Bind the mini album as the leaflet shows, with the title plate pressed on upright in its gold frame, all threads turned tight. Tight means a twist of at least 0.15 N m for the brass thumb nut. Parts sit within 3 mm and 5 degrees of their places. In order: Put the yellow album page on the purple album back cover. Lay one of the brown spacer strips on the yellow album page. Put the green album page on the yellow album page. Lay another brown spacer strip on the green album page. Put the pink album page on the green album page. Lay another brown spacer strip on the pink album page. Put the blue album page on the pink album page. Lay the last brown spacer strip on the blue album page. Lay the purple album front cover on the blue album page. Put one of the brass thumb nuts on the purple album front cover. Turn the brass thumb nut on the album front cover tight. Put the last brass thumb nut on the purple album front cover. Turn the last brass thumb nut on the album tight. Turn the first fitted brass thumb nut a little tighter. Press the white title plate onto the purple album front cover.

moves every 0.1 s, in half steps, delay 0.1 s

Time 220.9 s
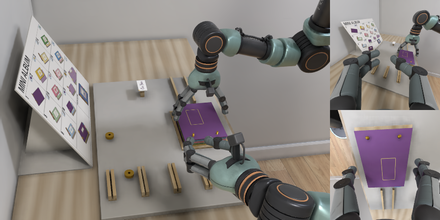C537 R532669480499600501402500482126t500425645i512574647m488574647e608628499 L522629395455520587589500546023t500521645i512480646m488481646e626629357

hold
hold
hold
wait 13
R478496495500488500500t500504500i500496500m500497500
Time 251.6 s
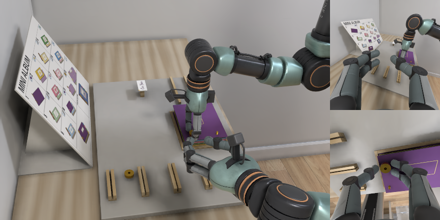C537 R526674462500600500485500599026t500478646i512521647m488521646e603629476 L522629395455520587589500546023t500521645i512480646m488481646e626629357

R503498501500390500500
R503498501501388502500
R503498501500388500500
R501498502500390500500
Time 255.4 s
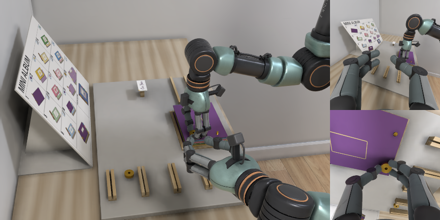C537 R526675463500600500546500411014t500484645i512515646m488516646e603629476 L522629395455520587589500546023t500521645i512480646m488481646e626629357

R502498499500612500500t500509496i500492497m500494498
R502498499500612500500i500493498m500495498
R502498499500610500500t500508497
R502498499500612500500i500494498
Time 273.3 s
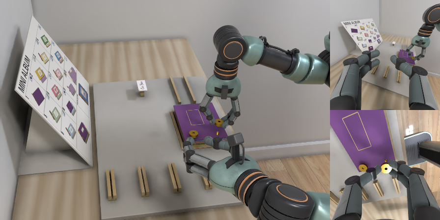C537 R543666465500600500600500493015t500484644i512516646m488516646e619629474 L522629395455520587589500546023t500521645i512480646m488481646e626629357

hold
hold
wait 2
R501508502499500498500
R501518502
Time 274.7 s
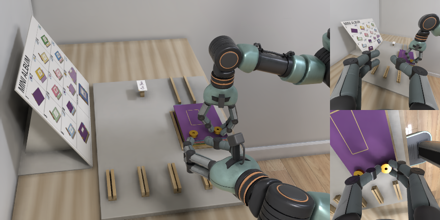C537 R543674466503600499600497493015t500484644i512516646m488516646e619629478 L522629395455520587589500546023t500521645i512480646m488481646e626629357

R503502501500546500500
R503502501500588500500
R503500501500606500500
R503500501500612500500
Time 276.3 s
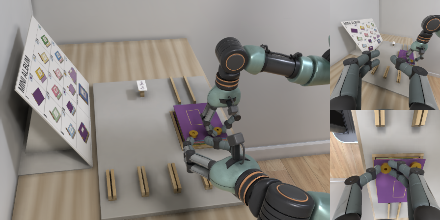C537 R544674465498600501401498490014t500483644i512514646m488515646e623628476 L522629395455520587589500546023t500521645i512480646m488481646e626629357

R498500496500608500500
R498500496500608500500
R499500498500614500500
R499500498498612501500
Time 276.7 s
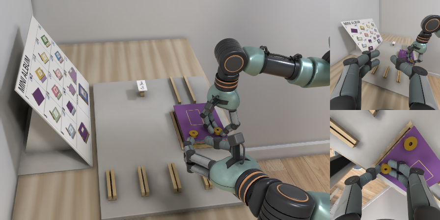C537 R544674465499600502426498567014t500484644i512514646m488515646e622628474 L522629395455520587589500546023t500521645i512480646m488481646e626629357

R497500499501610502500
R497500499500610500500
R497500499500610500500
R498500501500612500500m500492497
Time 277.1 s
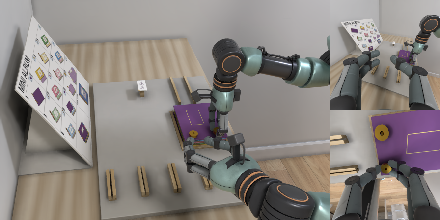C537 R543674465501600502500498600014t500484644i512515646m488516646e621629473 L522629395455520587589500546023t500521645i512480646m488481646e626629357

R498500501500612500500
R499500503501610502500
R499500503501610502500
R499500503498604501500
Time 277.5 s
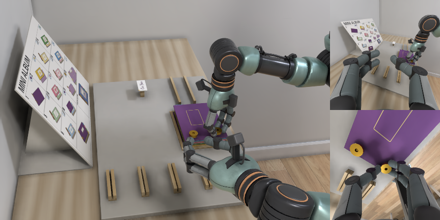C537 R543674465502600502574497568014t500484644i512515646m488515646e619629475 L522629395455520587589500546023t500521645i512480646m488481646e626629357

R499500503498566501500
R501500502500524500500
hold
hold
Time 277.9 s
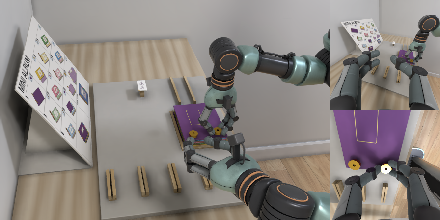C537 R543674465503600500594497533014t500484644i512515646m488515646e619629477 L522629395455520587589500546023t500521645i512480646m488481646e626629357

R500500500500496500500t500506498i500496499m500494498
R500500500500492500500t500502499i500498499m500498499
R500500500500484500500t500499500i500501500m500501500
R500500500500468500500t500498500i500502500m500502500
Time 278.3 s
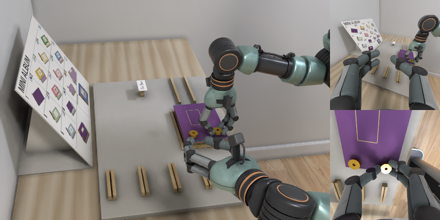C537 R543674465503600500593497537015t500484644i512516646m488516646e619629477 L522629395455520587589500546023t500521645i512480646m488481646e626629357

R502500499499434503500t500497500i500503500m500503500
R502500499499404503500t500497500
R503498501499392503500m500502500
R504496500498390501500t500499500
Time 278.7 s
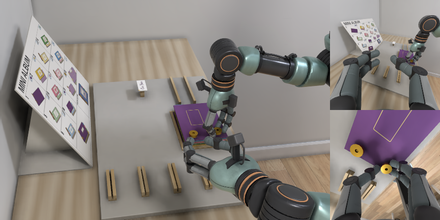C537 R543675465502600501568498573021t500481644i512519646m488519646e620629475 L522629395455520587589500546023t500521645i512480646m488481646e626629357

R504496500498390501500i500501500m500501500
R504498500498388501500t500499500m500501500
R503498501498386501500m500501500
R504496503500386500500t500498501i500501501m500501500
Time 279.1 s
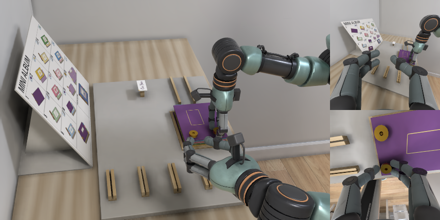C537 R543674465500600500480500598023t500480644i512520646m488520646e621629475 L522629395455520587589500546023t500521645i512480646m488481646e626629357

R504498503500388500500i500501501
R503498501500388500500
R503498501500386500500i500501500
R503498501500388500500
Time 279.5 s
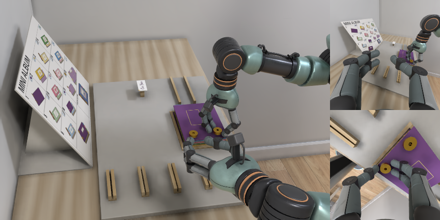C537 R544674465500600500413500550026t500478645i512521647m488521646e621629476 L522629395455520587589500546023t500521645i512480646m488481646e626629357

R501498502500388500500
R502498504500388500500
R501500502500386500500
R501500502500388500500
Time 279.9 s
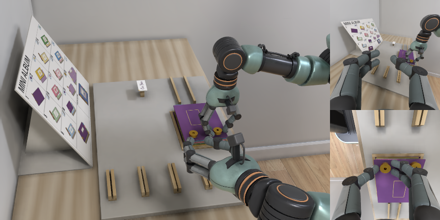C537 R544674465500600500405500469026t500478645i512521647m488521646e621629476 L522629395455520587589500546023t500521645i512480646m488481646e626629357

R501498502500386500500
R501498502500386500500
R500498500500388500500
R500498500500388500500
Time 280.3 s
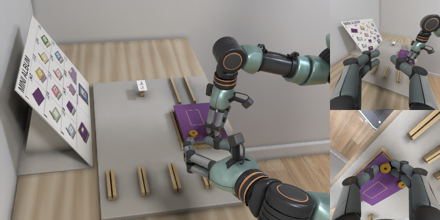C537 R544674466500600500461500408027t500478645i512521647m488521646e621629477 L522629395455520587589500546023t500521645i512480646m488481646e626629357

R500498500500390500500
R500500500500388500500
R500500500500388500500
R500498500500388500500
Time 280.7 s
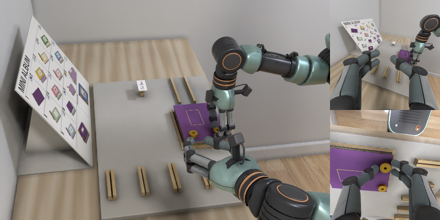C537 R543674466500600500533500406027t500478645i512521647m488521646e621629477 L522629395455520587589500546023t500521645i512480646m488481646e626629357

R502498499500390500500
R502498499500386500500
R502498499500390500500
R502498499501426502500
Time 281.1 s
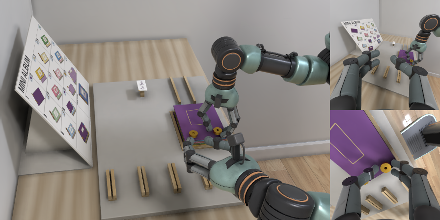C537 R543674465500600500596500472027t500478645i512521647m488521646e620629477 L522629395455520587589500546023t500521645i512480646m488481646e626629357

R503500501501470502500
hold
hold
Rt500502500i500497500m500498500
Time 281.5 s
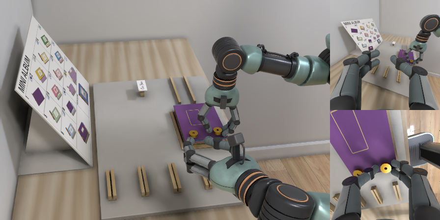C537 R543674465500600500600500495027t500478645i512521647m488521646e621629476 L522629395455520587589500546023t500521645i512480646m488481646e626629357

Rt500505500i500495500m500495500
Ri500495500
Rt500504500i500495500m500495500
Rt500504499i500497499m500497499
Rt500510496i500493497m500493497
R500498500500504500500t500513494i500490496m500491496
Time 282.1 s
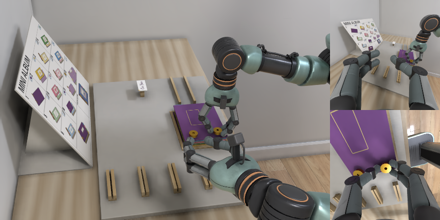C537 R543674465500600500600500494018t500482646i512517647m488517647e621629476 L522629395455520587589500546023t500521645i512480646m488481646e626629357

R501498502500538500500t500512495i500491497m500492497
R501496502498582501500t500512496i500491497m500491497
R503496501498606501500t500512496i500490497m500490497
R503496501500610500500
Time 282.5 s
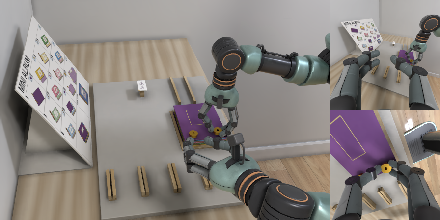C537 R543674466500600500593500464015t500484645i512516646m488516646e621629477 L522629395455520587589500546023t500521645i512480646m488481646e626629357

R503498501500612500500
R502498499500612500500t500510496i500493497m500493497
R502498499500612500500t500508497m500494498
R502498499498612501500i500494498m500495498
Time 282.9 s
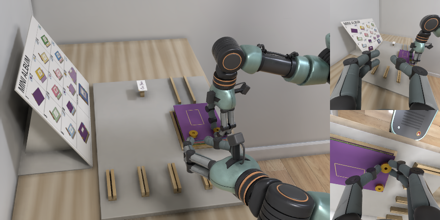C537 R543674466500600500536500407014t500484645i512515646m488515646e621629477 L522629395455520587589500546023t500521645i512480646m488481646e626629357

R502498499498612501500t500508497
R502498499500612500500t500508497i500495498
R502498499500612500500
R501498497500612500500
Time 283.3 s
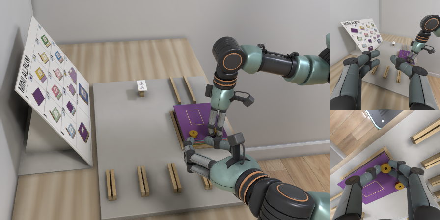C537 R544674466500600500455500411015t500483645i512515646m488515646e621629477 L522629395455520587589500546023t500521645i512480646m488481646e626629357

R501498497500612500500
R502498499498612501500
R502498499498612501500
R501498497500610500500
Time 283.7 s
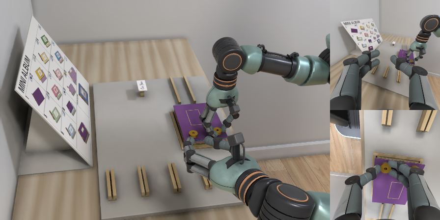C537 R544674466500600500403500475015t500483645i512515646m488515646e621629477 L522629395455520587589500546023t500521645i512480646m488481646e626629357

R501498497500610500500
R499498498500612500500
R500498500500610500500t500509496i500495498m500494498
R500498500500612500500
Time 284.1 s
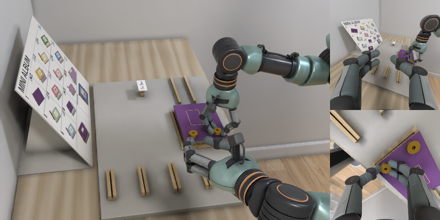C537 R544674465501600500417501555015t500483645i512515646m488516646e621629476 L522629395455520587589500546023t500521645i512480646m488481646e626629357

R500498500501610502500
R500498500501612502500t500510496i500494498m500493498
R500498500500612500500
R500498500500614500500t500511496i500493498m500492498
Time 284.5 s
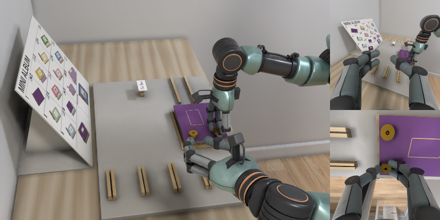C537 R544674465500600500475500597015t500484645i512515646m488516646e621629476 L522629395455520587589500546023t500521645i512480646m488481646e626629357

R501498502500612500500t500510496
R501498502500610500500m500492497
R501498502500612500500
R501498502500610500500t500509497i500493498
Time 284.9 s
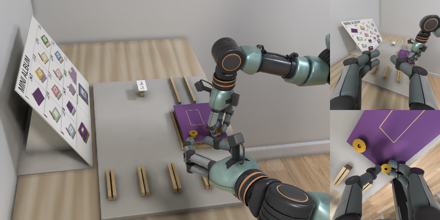C537 R543674465500600500564500577014t500484645i512515646m488516646e621629476 L522629395455520587589500546023t500521645i512480646m488481646e626629357

R501498502500574500500
R503498501500530500500t500508497i500494498m500493498
Rm500494498
Rt500508497i500495498
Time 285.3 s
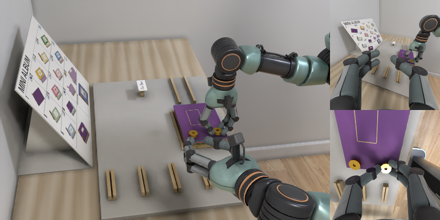C537 R543674465500600500595500532015t500484645i512515646m488516646e620629476 L522629395455520587589500546023t500521645i512480646m488481646e626629357

Rt500506497i500496498m500495498
R502498499498498501500t500503499i500498499m500498499
R502498499498496501500t500499500i500501500m500501500
R503498501500486500500t500498500i500502500m500502500
R503498501500472500500t500497500i500503500m500503500
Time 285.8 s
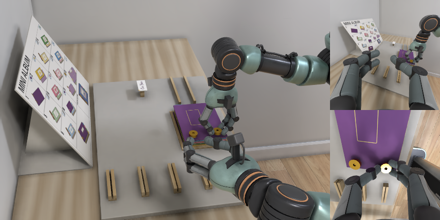C537 R543674465500600499594500534016t500483645i512516646m488517646e620629477 L522629395455520587589500546023t500521645i512480646m488481646e626629357

R502498499501442502500t500497500i500503500m500504500
R502498499501410502500i500503500m500503500
R502498499500392500500i500503500
R503498501500390500500t500499500
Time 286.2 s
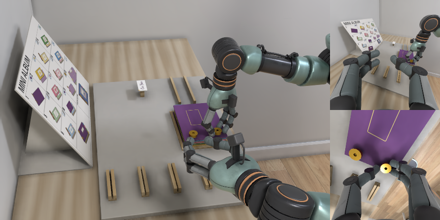C537 R543674465500600500571500570023t500479645i512519646m488520646e621629476 L522629395455520587589500546023t500521645i512480646m488481646e626629357

R503498501500390500500t500499500
R504498500500388500500t500499500
R504498500500390500500t500499500
R503500501500390500500
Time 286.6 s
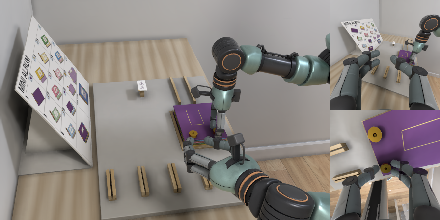C537 R543674465500600500496500600026t500478645i512521646m488521646e621629476 L522629395455520587589500546023t500521645i512480646m488481646e626629357

R503500501500388500500
R503498501500386500500
R503498501500388500500
R501498502500388500500
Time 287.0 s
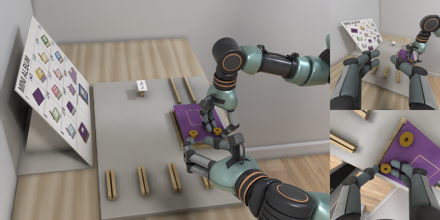C537 R544674465501600500430500572026t500478645i512521646m488521646e621629476 L522629395455520587589500546023t500521645i512480646m488481646e626629357

R502498504500388500500
R502498504500386500500
R503500501500386500500
R501500502500386500500
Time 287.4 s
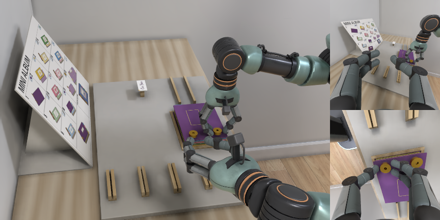C537 R544674465500600500401501485026t500478645i512521646m488521646e621629476 L522629395455520587589500546023t500521645i512480646m488481646e626629357

R501498502500390500500
R501498502498390501500
R500498500500388500500
R500498500500386500500
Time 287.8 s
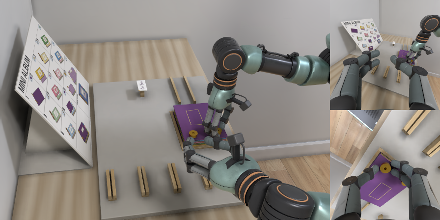C537 R544674466500600500445500416026t500478645i512521646m488521646e621629477 L522629395455520587589500546023t500521645i512480646m488481646e626629357

R500498500500388500500
R501498502500386500500
R500498500500388500500
R500498500500388500500
